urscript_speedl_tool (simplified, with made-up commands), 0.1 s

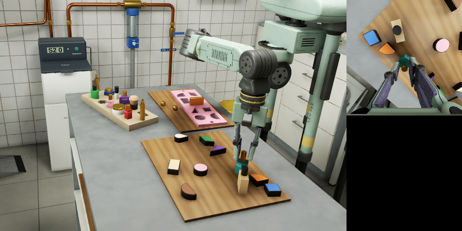R 215 473 829, 0 100 0, -95 0 32, 23. Base. Camera 545, 2 41 91, 100 -5 0

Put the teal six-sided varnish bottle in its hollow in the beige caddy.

speedl(in_tool([0.000, 0.000, 0.000, 0.00, 0.00, 0.00]), a=5)
rq_move(255)
set_base([0.000, 0.000, 0.00])
